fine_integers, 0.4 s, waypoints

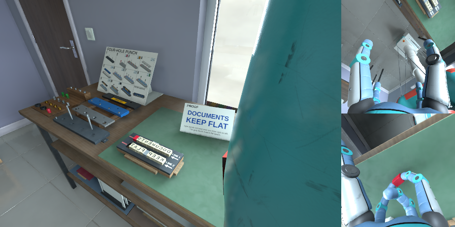R 5 -528 40, 1 0 -100, 95 31 1, 73, tips 0 -104 100, 17 0 124, 0 -17 79, -16 0 124. L 348 -67 477, 0 0 -100, 0 -100 0, 126, tips 0 73 123, 73 0 123, 0 -73 123, -73 0 123. Base. Head -60 32. Camera 120 -78 466, 42 -73 -53, -87 -50 0
489,-52821,3973,18346,25385,71,7293,0,-10371,10048,1708,0,12428,0,-1738,7924,-1622,0,12434,34753,-6676,47746,-31414,4,16,12610,0,7271,12313,7281,0,12307,0,-7279,12308,-7279,0,12308,0,0,0,-10480,5599

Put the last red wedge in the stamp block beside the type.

545,-52800,4127,18444,25339,50,7280,0,-10430,10090,1175,0,12290,0,-1722,7966,-998,0,12162,34818,-6677,47728,-31419,6,13,12610,0,7274,12311,7281,0,12307,0,-7281,12308,-7280,0,12308,9,-2,0,-10474,5598
